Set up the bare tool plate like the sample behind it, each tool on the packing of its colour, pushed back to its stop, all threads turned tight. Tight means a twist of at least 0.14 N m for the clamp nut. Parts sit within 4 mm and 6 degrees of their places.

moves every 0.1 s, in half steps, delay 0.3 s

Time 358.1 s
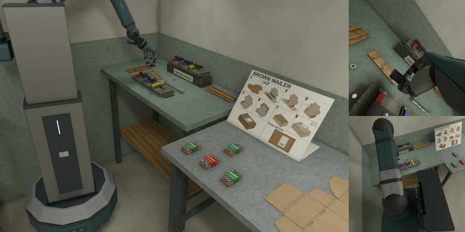C529 R471642669508599494581497559007t516532624i516563625m506545563e406514631

B437500501
B437500501
B439500500
B445500500
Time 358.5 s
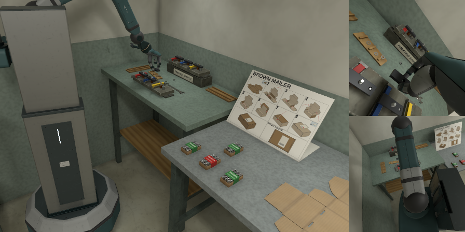C529 R480642647508599494581497559007t516532624i516563625m506545563e414514611

B454500500
B465500500
B477500500
B490500501
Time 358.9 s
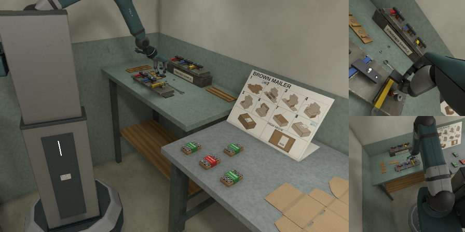C529 R489641624508599494581497559007t516532624i516563625m506545563e424514588

B499500507
B501500515
B500500516
hold
